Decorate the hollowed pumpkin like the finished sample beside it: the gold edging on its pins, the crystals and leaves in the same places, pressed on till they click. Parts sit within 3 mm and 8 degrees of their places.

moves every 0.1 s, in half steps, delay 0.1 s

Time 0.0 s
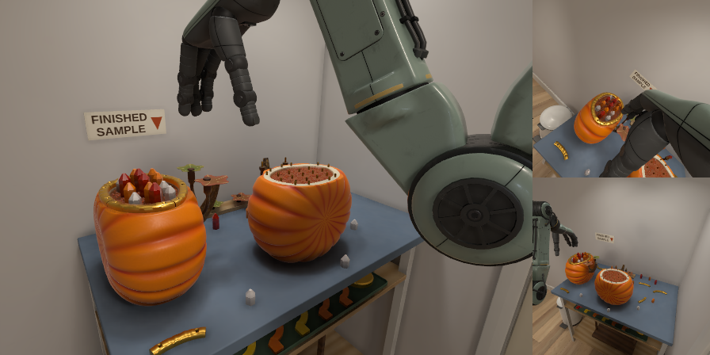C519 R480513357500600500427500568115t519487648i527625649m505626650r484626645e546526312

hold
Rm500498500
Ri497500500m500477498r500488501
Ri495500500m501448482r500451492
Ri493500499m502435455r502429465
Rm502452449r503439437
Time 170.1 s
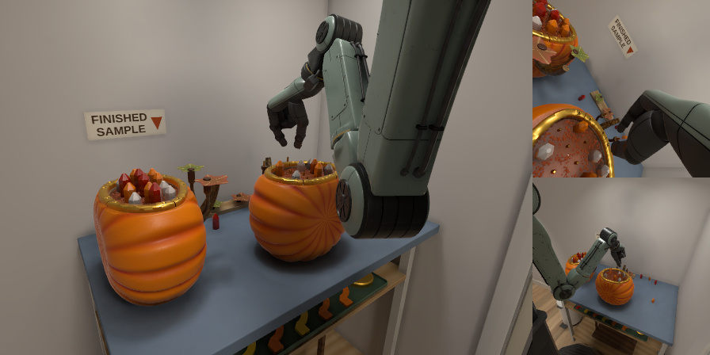C519 R514539434515596524419498559009t518536649i521575651m508553579r487549573e536540342

R401506495494524506500m499500503r500500503
R398506496494526506500
R394506496496528507500r500500501
R387508495496530507500m500500503
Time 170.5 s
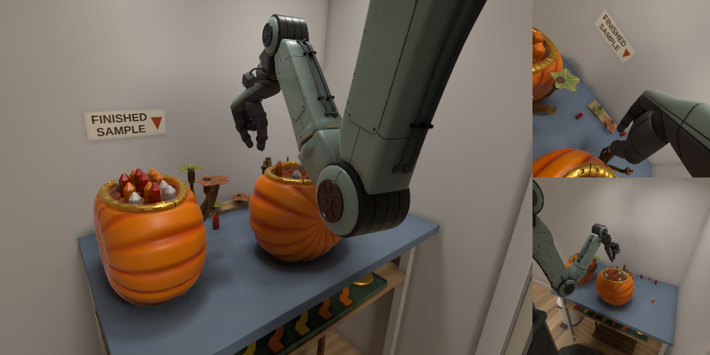C519 R492540433516597517432499573009t519536649i521576650m508552585r487548579e530539345

R381508494495532509500
R377510494495534509500m500500503
R377514494495536509500
R380524491497536510500
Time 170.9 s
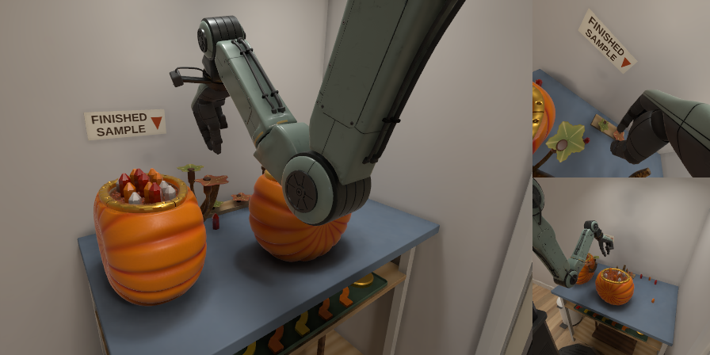C519 R463542431514599508454499589008t519536649i521576650m508552589r487548580e518537350

R384534488497534510500
R389546487497532510500
R394558487499532511500
R404570485499530511500
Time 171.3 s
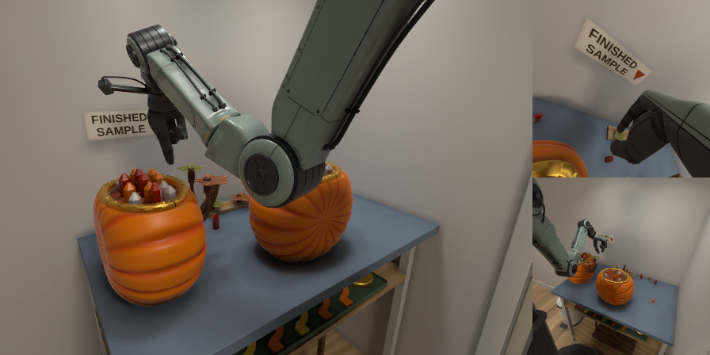C519 R437549428510599502480500598008t519536649i521576650m508552590r487548580e503532353

R413576485499528511500
R423578484500526509500
R431576484501522507500
R437572487501518507500
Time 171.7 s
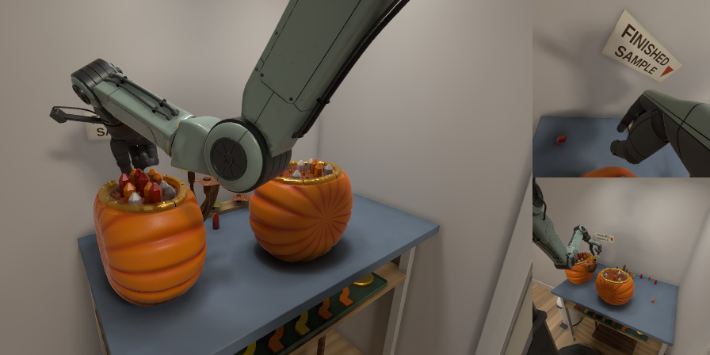C519 R416566425504600500502500600008t519537649i521576650m508552590r487548580e491526353

R443566488501512507500
R451558490500508504500
R459550492
R467538494
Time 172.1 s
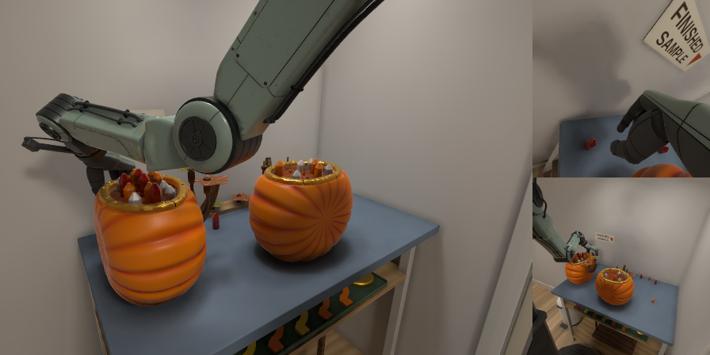C519 R403580422501600500512500599008t519537649i521576650m508552590r487548580e481520354

R476528494
R486518497
R496508500
hold
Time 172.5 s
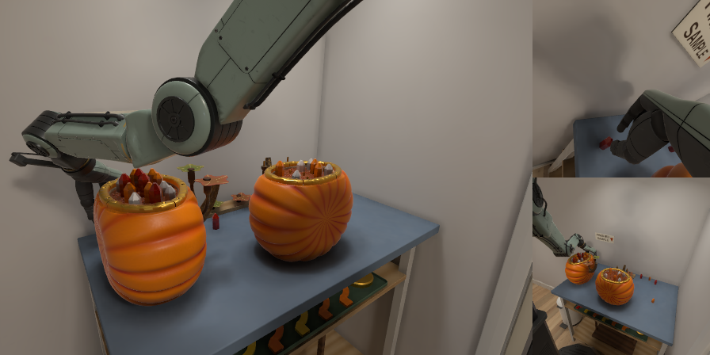C519 R397586420501600500513500599008t519536649i521576650m508552590r487548580e475515355

hold
hold
R500500500
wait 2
R499518497i500501500
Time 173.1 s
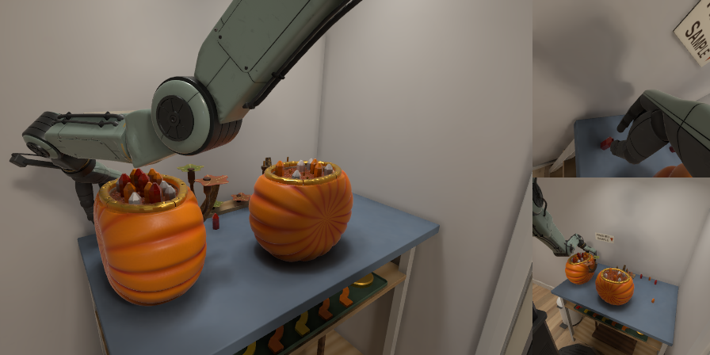C519 R397587420500600500512500599008t519536649i521576650m508552590r487548580e475515355

R497534496500498500500t500497500i499503500
R499538497
R500534500
R500524500
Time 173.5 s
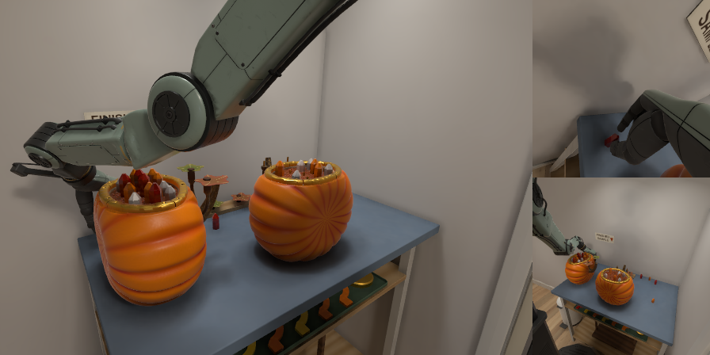C519 R397593420500600500512500599011t519535649i520578650m508552590r487548580e473513355

R500514500
R500508500
hold
hold
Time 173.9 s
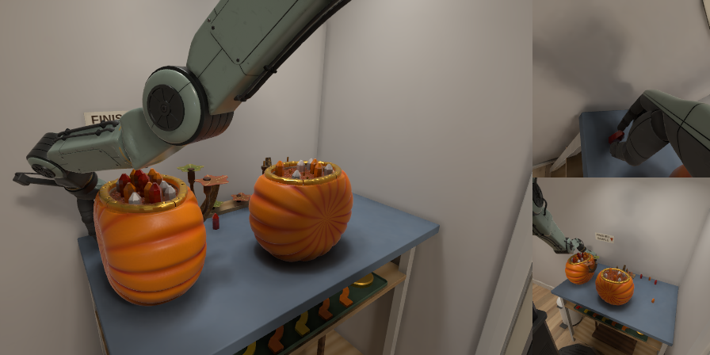C519 R397597420500600500512500599013t519534649i520578650m508552590r487548580e472511356

hold
Rt500505500i501495500
Rt500506500i501494500
Rt500506500i501493500
Rt500505500i501494500
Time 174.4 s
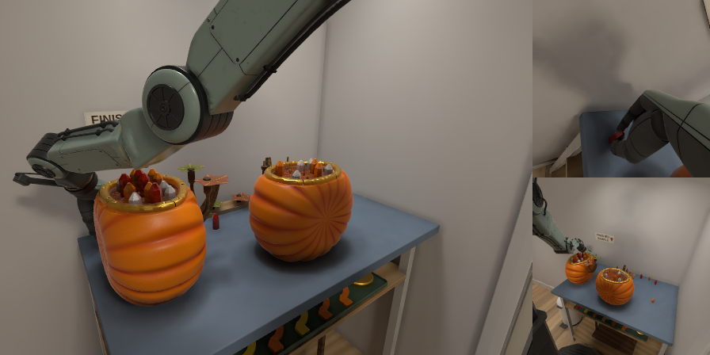C519 R397597420500600500512500599008t519537649i521575651m508552590r487548580e472511356

Rt500503499i500495499
Rt501511497i501489496m500500497r500501498
Rt502519494i503482493m500499496r500500496
Rt502521492i503481492
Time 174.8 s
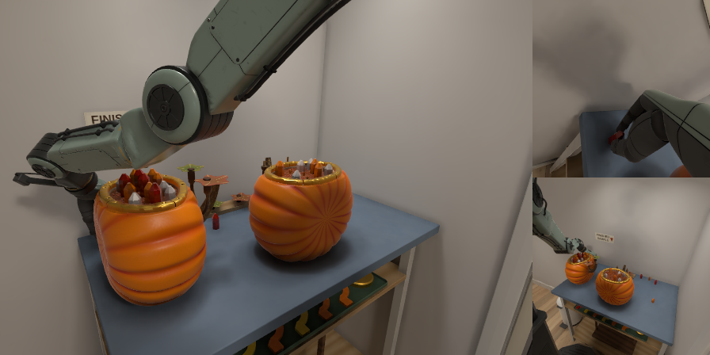C519 R397597420500600500512500599004t519539649i521571650m508553588r487549579e472511356

Rt503522493i504480493m500500496r500500496
Rm500500496r500500497
Rr500500497
Ri502479492m500500496r500501497
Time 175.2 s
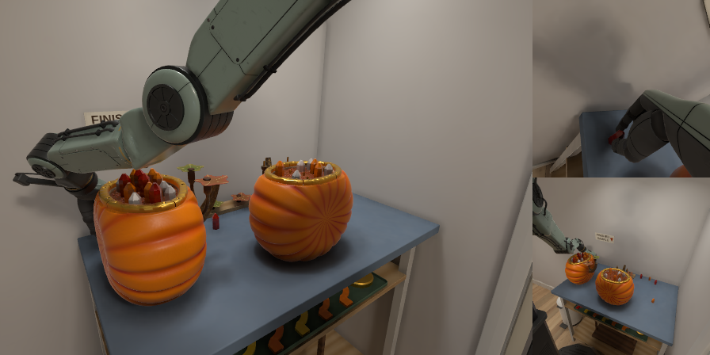C519 R397597420500600500512500599002t519540648i523571651m508552583r487549574e472511356

hold
R504486502t503520493m500500496r500501497
R508458502
R519442503m500500497r500501497
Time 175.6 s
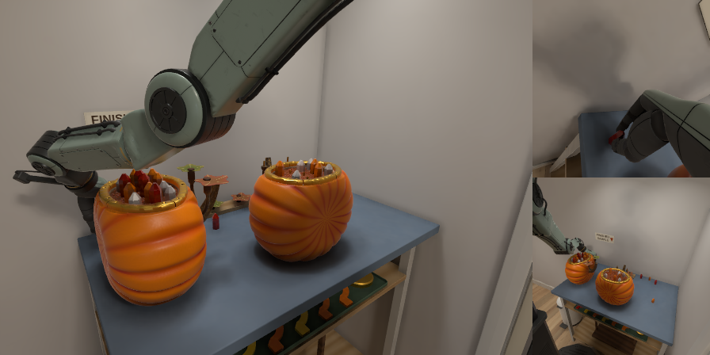C519 R397594420500600500512500599002t519540648i521571650m508552579r487550570e472512356

R534440509500498500500
R544444512t504520493m500501498r500501498
R548444512
R557440517500498500500
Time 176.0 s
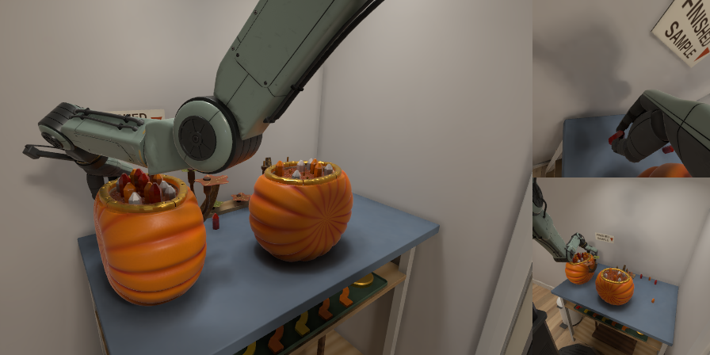C519 R404581422500600500511500599003t519540648i521571650m508553577r487551568e482520354

R568436520
R577432521501498498500
R585428523499496497500
R593426525499496497500
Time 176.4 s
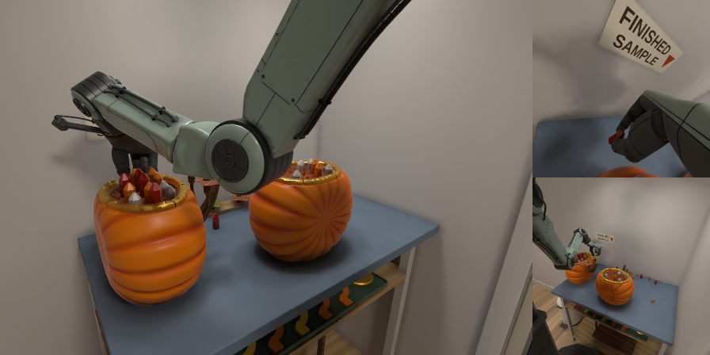C519 R420567426499600501509499600003t519540648i521571650m508553576r487551567e493527352

R602428525
R609432521501498498500
R615440518501496498500
R620450514499496497500
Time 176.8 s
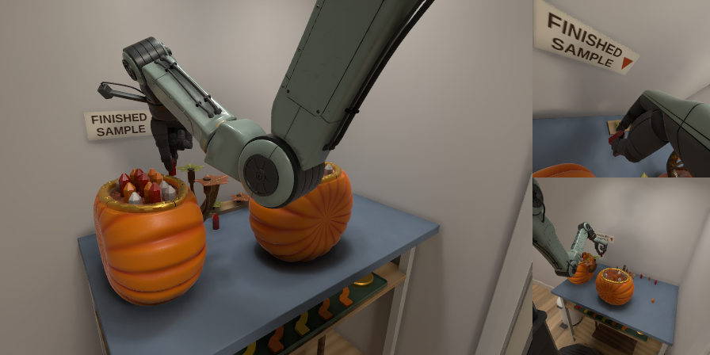C519 R439553431499600501507499600003t519540648i521571650m508553576r487551567e504532352

R623458511499496497500
R625468507
R630476503501498498500
R631482501499496497500
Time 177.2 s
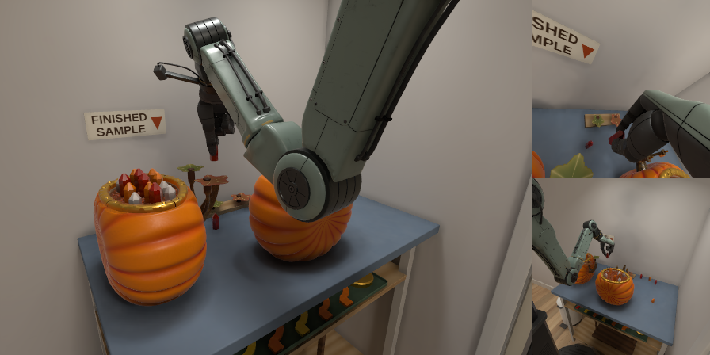C519 R470543433499600501503499600003t519540648i521571650m508553576r487551567e517536350

R629484500499496497500
R627484499501496498500
R623486499
R618486499499498497500
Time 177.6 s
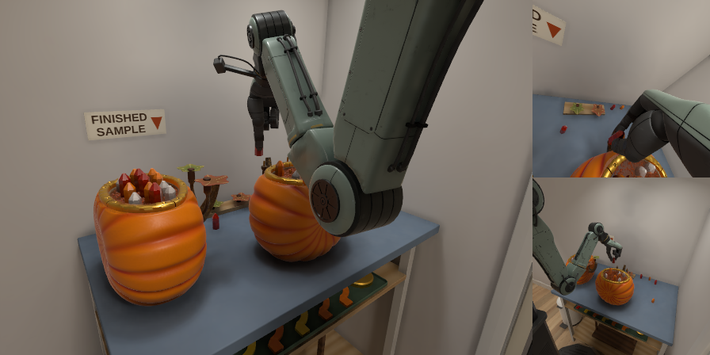C519 R498539433499600501500499600003t519540648i521571650m508553576r487551567e529539345

R611488500499498497500
R606490500501498498500
R600496499
R590504496
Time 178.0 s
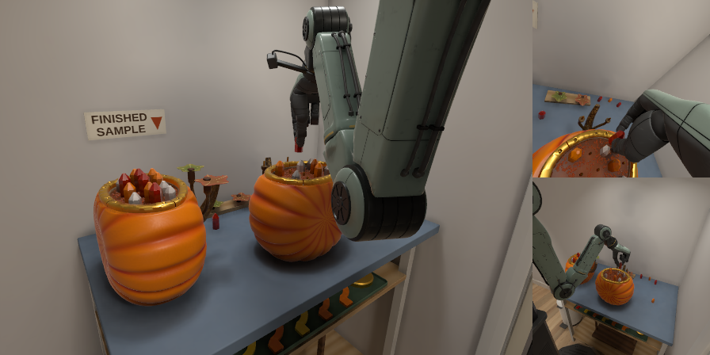C519 R522537433500600502498498600003t519540648i521571650m508553576r487551567e535540342

R567518493499500497500
R544534494
R522538496
R505532498
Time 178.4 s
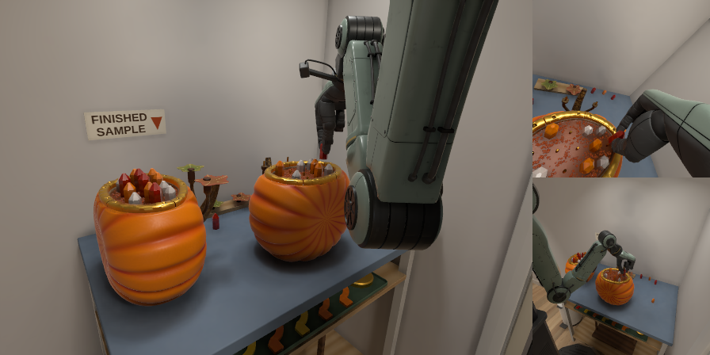C519 R535541431500600501498499600003t519540648i521571650m508553576r487551567e538541337

R500518500
hold
R500500500
hold
hold
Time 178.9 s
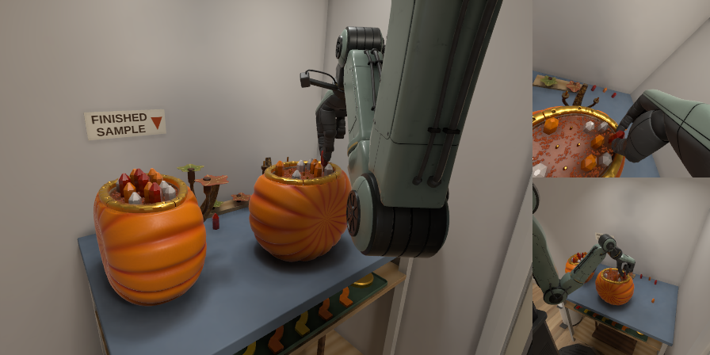C519 R536545431501600501498499600003t519540648i521571650m508553576r487551567e538541333

R500500500
R500504500502500501500
R502508501504498502500
R502510501
R500510500502500501500
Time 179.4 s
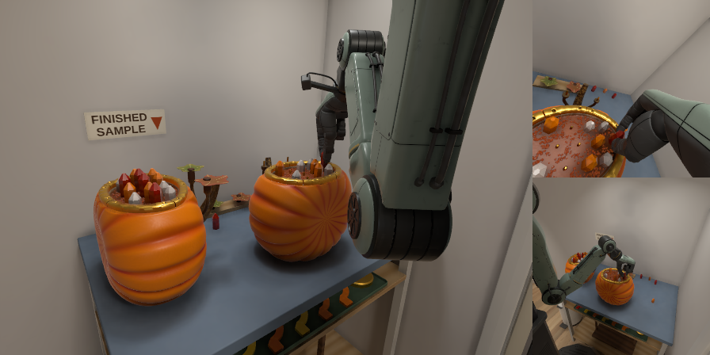C519 R536546431500600502497498600003t519540648i521571650m508553576r487551567e538541332

R500510500
R500512500
R500512500
R500512500
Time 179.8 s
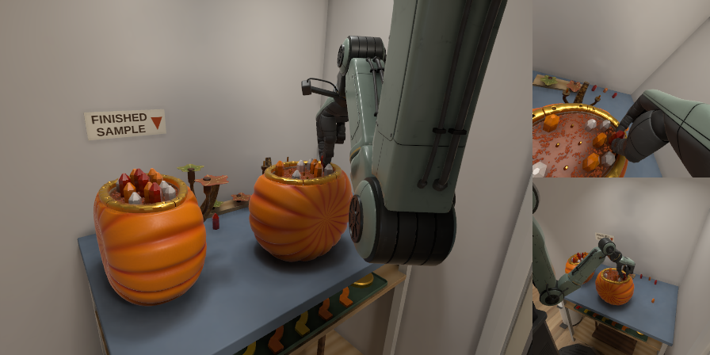C519 R536549432500600503497497600003t519540648i521571650m508553576r487551567e538541330

R500514500
R500518500
R500520500
hold
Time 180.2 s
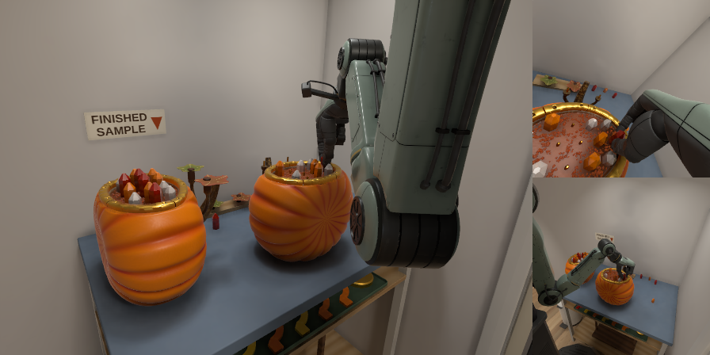C519 R536549431500600504497496600003t519540648i521571650m508553576r487551567e538541329

hold
R500510500t502514496i503485495m500501499r500501500
R500502500t501504499i501496499m500501500r500501500
Rt500499500i500501500m500499500r500499500
R500498500m500499501r500499500
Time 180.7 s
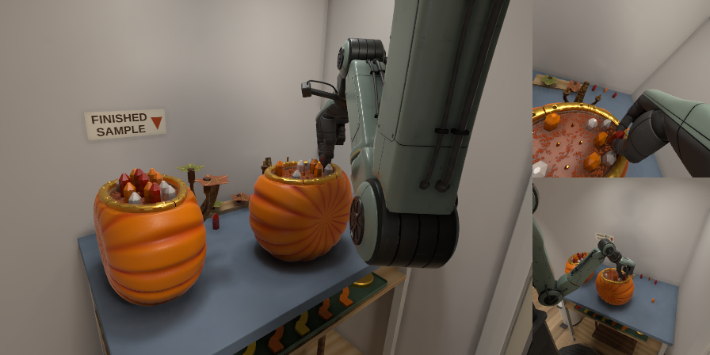C519 R536549431500600503497496600004t519540648i522571650m508554576r487552567e538541329

R500472500498498499500t500499500
R501444503500494496500i499500500
R503434515499490493500t500498500i499501500
R505442534500486491500i499503500m500501504r500499505
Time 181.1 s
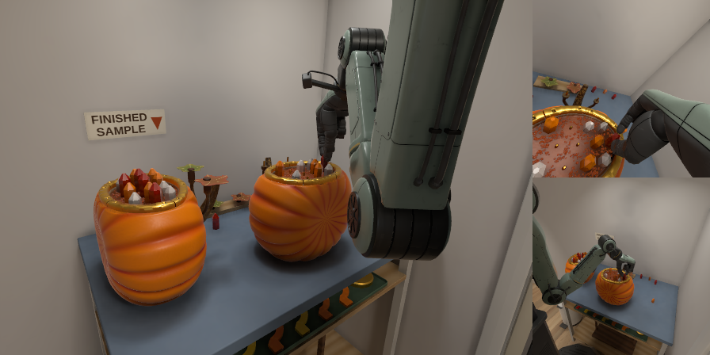C519 R536543432501600503495497600006t519538648i521573650m508553577r487550567e538541334

R506474571500480487500t500499500m500499505r500498507
R506508605501476480500m500497506r500498509
R501532618504472480500m500499507r500499507
R495546617507468479500m500500506r500500505
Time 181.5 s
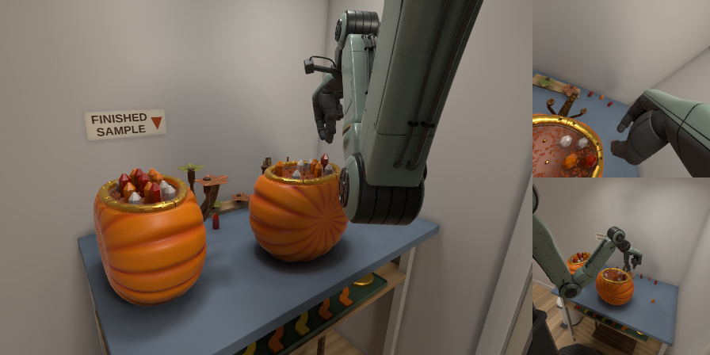C519 R538537446511599504481498598008t519536648i521576651m508552581r487548574e539538352

R489556610509468478500
R483564604512468477500m500500503
R479572600512466477500m500501502r500500501
R478576597514466478500m500501502
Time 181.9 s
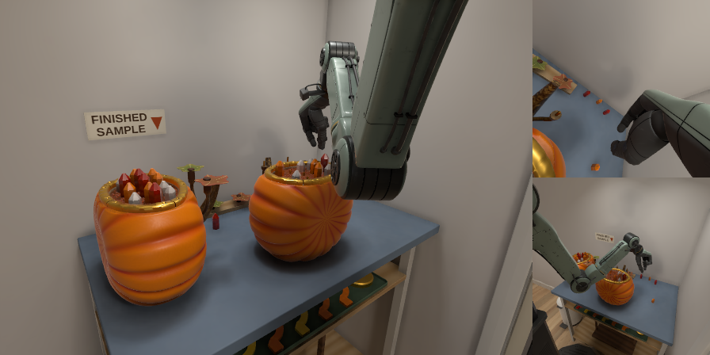C519 R536548471526596513457499591008t519537648i521576651m508552587r487548579e538535364

R478578593516466479500
R476580587517468482500
R478574581516472483500
R480570576514476487500
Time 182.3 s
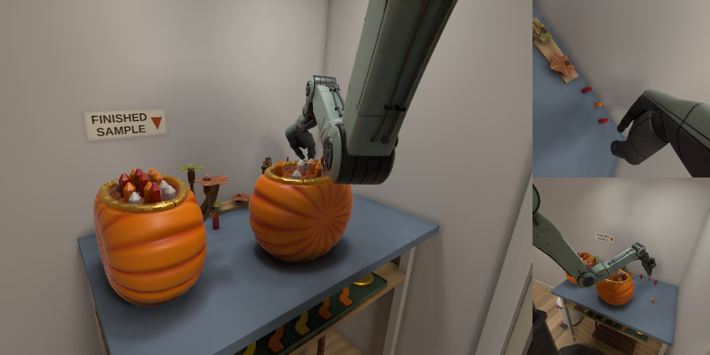C519 R532565493535589529436500577009t519537648i521576651m508552589r487548580e536531372

R483564570514480491500
R484558564511482492500
R484550555510486494500
R487542545506492497500
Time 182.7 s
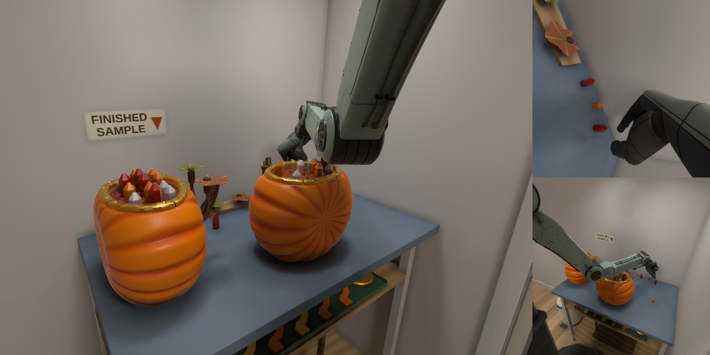C519 R528578509538583541425501566009t519537648i521576651m508552589r487548580e535525383

R491532534504496497500
R493522526
R495514513502498501500
R498506504
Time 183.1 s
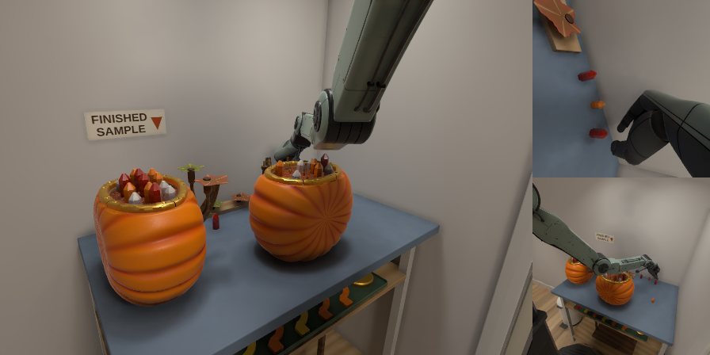C519 R526585518538581545423501563009t519537648i521576651m508552589r487548580e534518392

hold
hold
hold
R500518500t500499500
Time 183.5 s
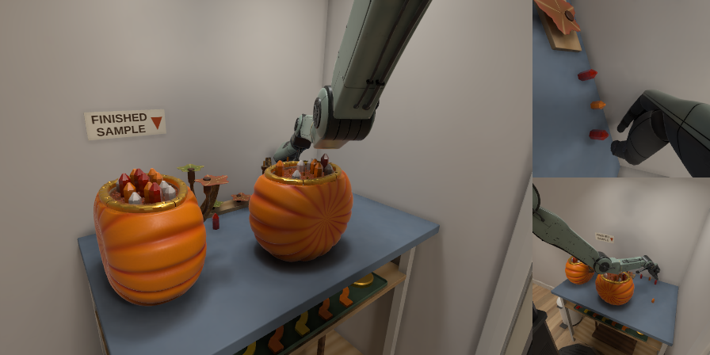C519 R526586518537581546422500563009t519537648i521576651m508552589r487548580e535517393

R500536500t501497500i500503499
R498538499
R498532499
R499524497t500499500
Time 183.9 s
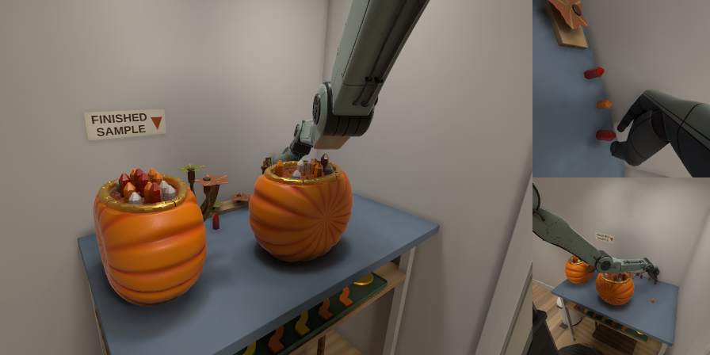C519 R526592519537581546422500563012t520534648i521577650m508553589r487548580e534515395

R501514498
R500508500
R500504500
hold
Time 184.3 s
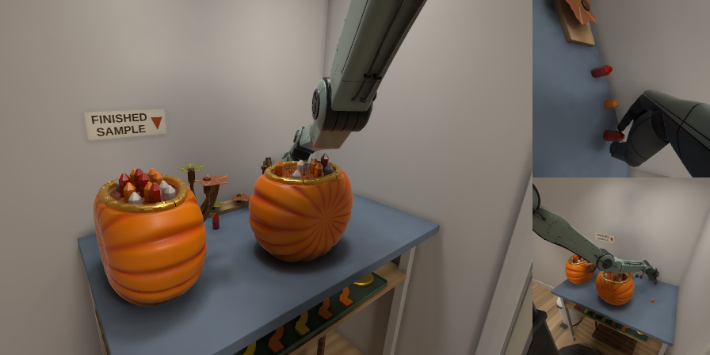C519 R526596518537581546422500563013t520534648i521579650m508553589r487548580e534513397

hold
Rt500503500i500499500
Rt500504501i500497501
Rt500504500
Rt499504500i500496500
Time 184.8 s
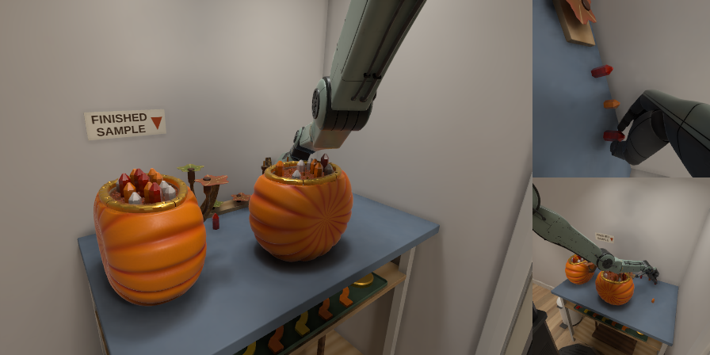C519 R526596518537581546422500563010t520536649i521577650m508553589r487548580e534513397

Rt500505500i501494500
Rt500504500i501494500
Rt500500499i500499500
Rt501507497i501493497m500500499r500500499
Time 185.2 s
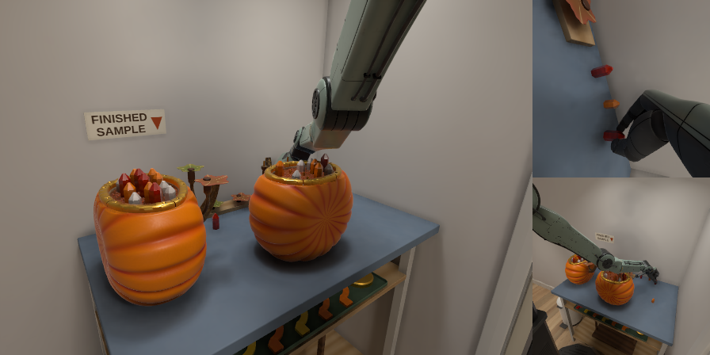C519 R526596518537581546422500563005t520539649i521573651m508553589r487548580e534513397

Rt501515495i502486495m500499496r500500496
Rt502520494i503481493
Rm500500496r500500496
Rt502519494m500500496r500500497
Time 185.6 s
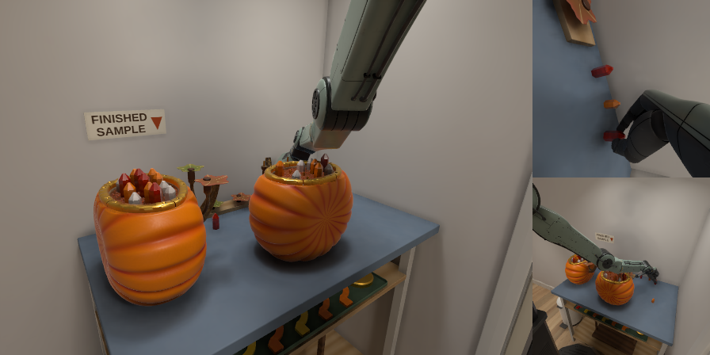C519 R526596518537581546422500563002t519541648i521572650m508552586r487548576e534513397

Rm500500496r500500497
Rm500500496r500500497
Rm500500496r500501497
R498484499
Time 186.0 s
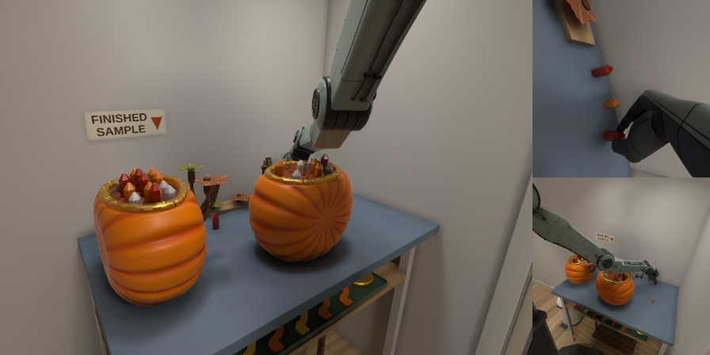C519 R526596518537581546422500563002t519541648i521572650m508552581r487549572e534513397

R496458498500502500500m500500496r500501497
R492438494500504500500
R485428485502508501500
R478426482500512500500m500502498r500501498
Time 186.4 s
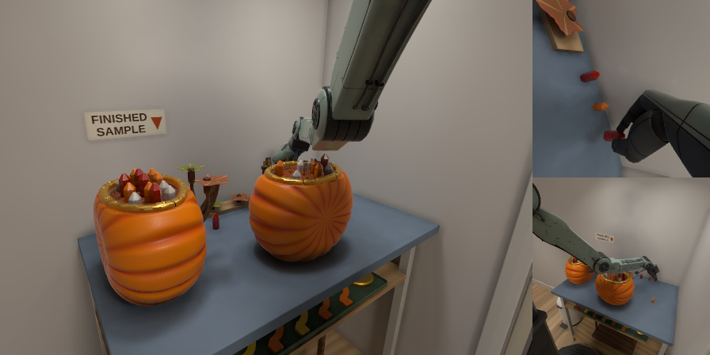C519 R524586517538581545424500564002t519541648i521572650m508552577r487550569e534517392

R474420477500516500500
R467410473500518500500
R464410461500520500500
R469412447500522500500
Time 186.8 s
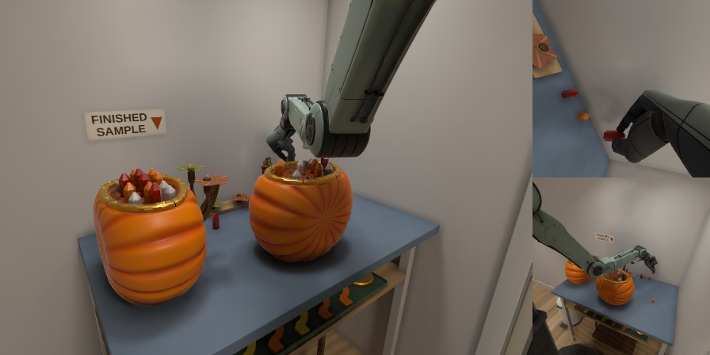C519 R518567511542581541432499573003t519541648i521572650m508554575r487551568e530523384

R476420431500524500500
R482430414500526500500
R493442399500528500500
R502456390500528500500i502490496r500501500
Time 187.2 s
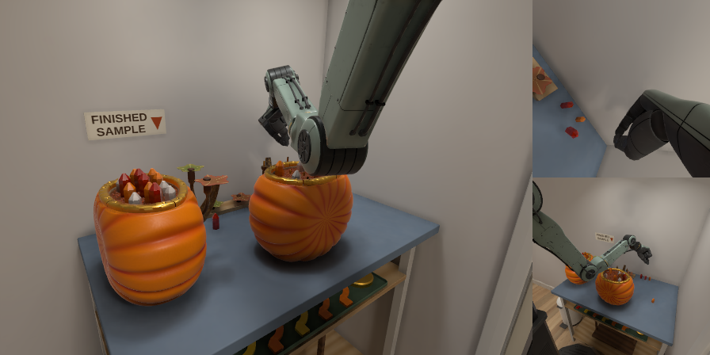C519 R514551494548581533446498584000t520550646i523563647m508554575r487551568e526529375

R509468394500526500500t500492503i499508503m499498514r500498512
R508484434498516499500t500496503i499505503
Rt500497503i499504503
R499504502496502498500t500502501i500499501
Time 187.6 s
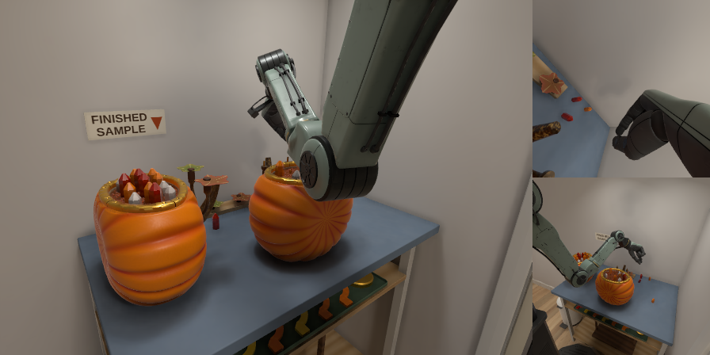C519 R516544476552581527459496591000t520545648i522569650m508552588r487548578e526535362

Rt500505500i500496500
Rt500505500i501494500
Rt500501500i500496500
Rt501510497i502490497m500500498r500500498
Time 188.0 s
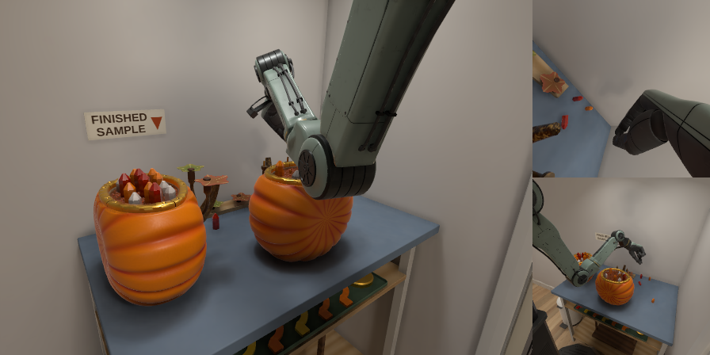C519 R516545477553581525459498591000t520549649i522566651m507552589r487549579e526534362

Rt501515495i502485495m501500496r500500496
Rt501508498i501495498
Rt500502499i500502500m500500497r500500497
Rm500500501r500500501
